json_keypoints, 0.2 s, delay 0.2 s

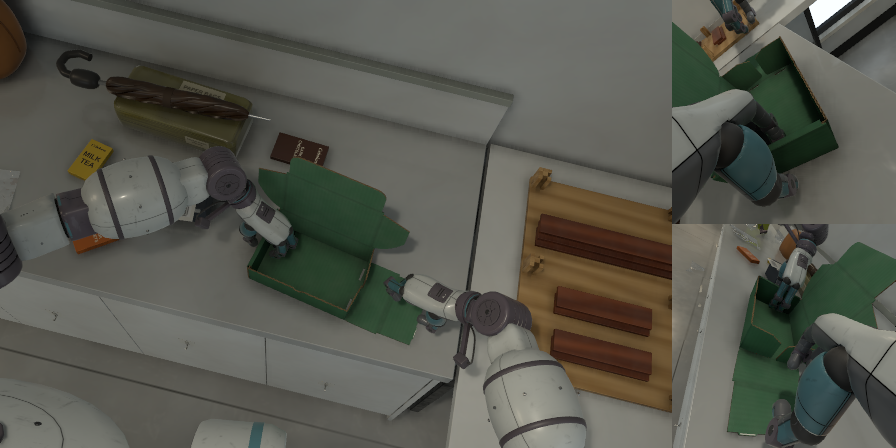R 450 -472 84, 8 11 -99, 59 80 14, 30, tips 24 24 133, 24 93 135, 8 55 93. L 584 -149 28, 1 9 -100, 24 97 9, 30, tips 21 -33 153, 30 -83 155, 6 -84 154. Base. Camera 31 -229 1342, 43 -5 -90, 7 -99 9
{"right": {"points": [440.8, -485.5, 203.1, 435.7, -492.0, 80.9, 464.9, -452.5, 87.6], "thumb": [23.9, 23.7, 133.2], "index": [24.4, 92.8, 135.0], "middle": [8.4, 54.6, 93.0]}, "left": {"points": [582.3, -159.9, 147.7, 590.0, -124.9, 30.5, 577.8, -173.6, 26.0], "thumb": [21.4, -32.7, 153.0], "index": [29.6, -83.5, 154.9], "middle": [6.1, -83.6, 154.3]}, "base": [0.0, 0.0, 0.000]}

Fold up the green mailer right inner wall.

{"right": {"points": [449.7, -494.0, 196.5, 442.7, -503.2, 74.4, 471.5, -462.6, 80.0], "thumb": [23.7, 23.6, 133.2], "index": [24.6, 92.8, 135.6], "middle": [9.2, 54.5, 93.1]}, "left": {"points": [581.6, -159.5, 147.4, 589.0, -124.6, 30.1, 576.9, -173.4, 25.7], "thumb": [22.0, -32.7, 152.8], "index": [29.6, -83.4, 154.9], "middle": [6.0, -83.5, 154.3]}, "base": [-0.1, 0.1, 0.000]}
